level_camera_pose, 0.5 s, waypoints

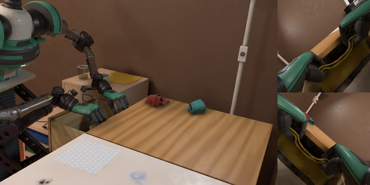R -122 538 1085, 50 86 -12, 84 -51 -19, 2, tips 17 40 123, 22 57 125, 4 57 124, -13 52 121, -28 55 109. L -53 541 1213, 36 87 -35, -62 50 61, 1, tips 16 -40 123, 22 -57 126, 4 -55 125, -12 -50 122, -27 -52 109. Base. Camera 670, 2 33 94, 100 -7 0
R469635521550586488584449481002t500500500i500500500m500500500r500500500l500500500 L487635553536587465438550561001t500500500i500500500m500500500r500500500l500500500 B500500500

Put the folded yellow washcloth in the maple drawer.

R467639523542590491588457481000t500515494i498490496m500496498r500501500l500501500 L484640555530591470436542564000t501482493i499513495m500504498l500499500
